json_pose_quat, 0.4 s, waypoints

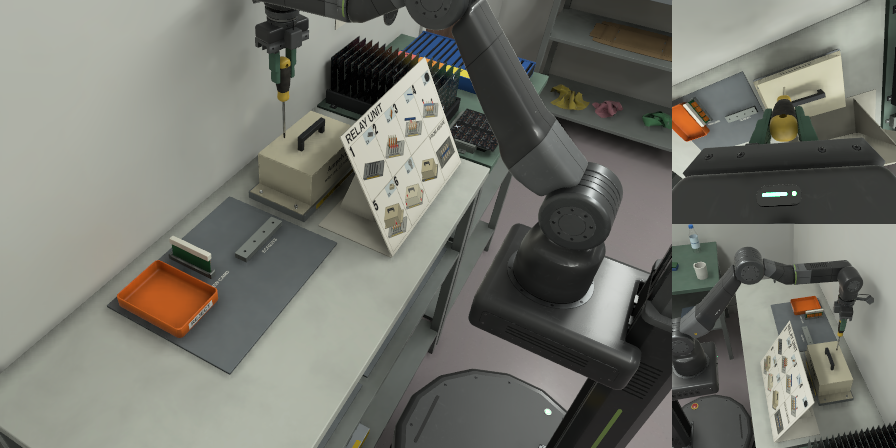R 731 -76 295, 0 0 -100, -26 -97 0, 31. Base. Camera 74 901 934, 34 -66 -68, -87 -50 5
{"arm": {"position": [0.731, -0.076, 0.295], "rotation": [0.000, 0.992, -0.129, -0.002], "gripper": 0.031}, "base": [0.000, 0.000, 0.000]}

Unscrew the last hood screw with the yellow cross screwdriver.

{"arm": {"position": [0.733, -0.015, 0.295], "rotation": [0.001, 0.848, -0.530, -0.003], "gripper": 0.022}}
